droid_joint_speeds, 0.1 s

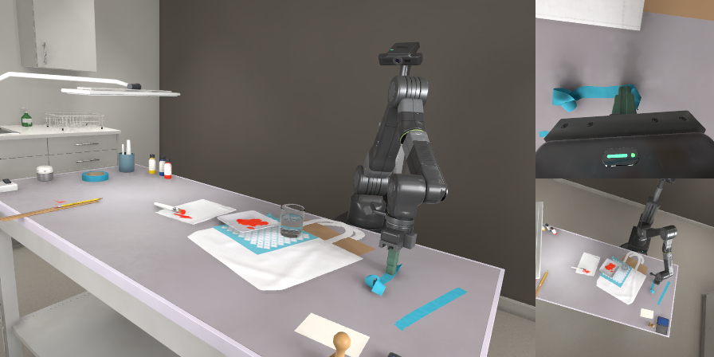R joints -35 44 80 0 57 -51, 534 255 13, 0 -1 -100, -100 5 0, 0. Torso joints 453. Camera 1458 490 450, -79 -57 -23, -59 80 7

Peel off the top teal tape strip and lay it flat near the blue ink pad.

[0.06, 0.03, -0.17, 0.00, 0.14, -0.06, 1.00, 0.000]
